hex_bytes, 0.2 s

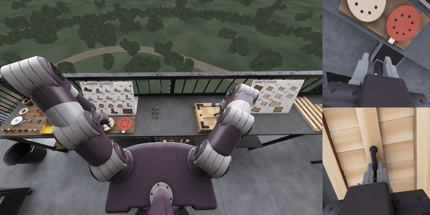R 509 804 445, 18 98 1, 2 1 -100, 9. L -367 679 276, 0 100 -1, 93 0 36, 34. Base. Camera 871, 0 85 53, 100 0 0

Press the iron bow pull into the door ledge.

8017FE8057FD7F6801BE3800800800800800800A35800800800
